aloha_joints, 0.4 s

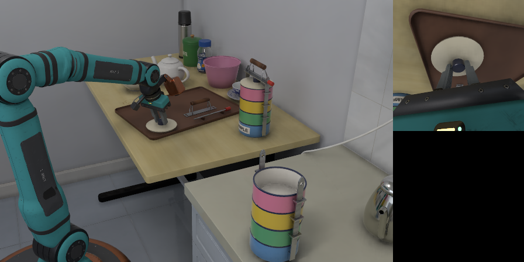R joints -44 -11 122 0 50 0, 444 373 21, 24 23 -94, -70 71 0, 29. Base. Camera 286 -1158 753, 17 87 -45, 98 -20 -1
[-0.773, -0.194, 2.122, -0.001, 0.877, -0.003, 0.26, 0.000, 0.000, 0.000]

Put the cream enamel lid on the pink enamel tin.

[-0.711, -0.246, 2.054, 0.000, 1.000, -0.002, 0.17, 0.000, 0.000, 0.000]
